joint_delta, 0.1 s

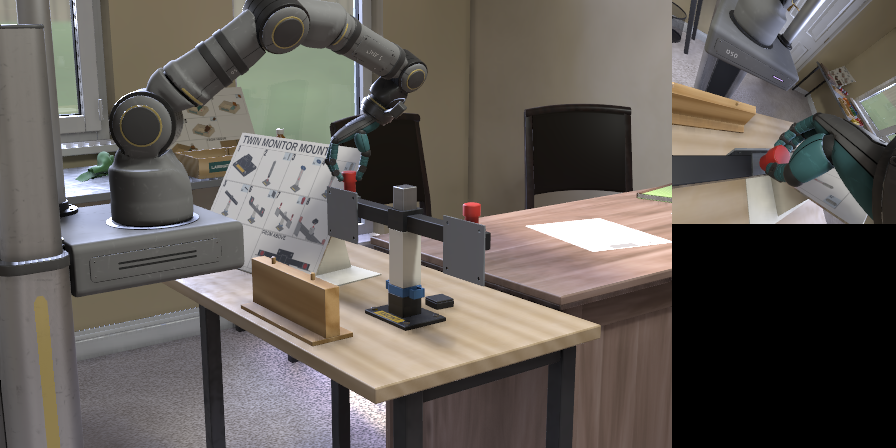R joints 32 48 42 78 -5 91 -132, 454 11 233, 0 -2 -100, -77 64 -1, 20, tips 13 23 104, 19 56 105, 5 56 104. Torso joints 589. Base. Camera -487 -1387 514, 53 82 -22, 84 -55 -2

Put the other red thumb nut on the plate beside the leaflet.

R505505501503504495493485t501517495i499489497m500491497 B500500500
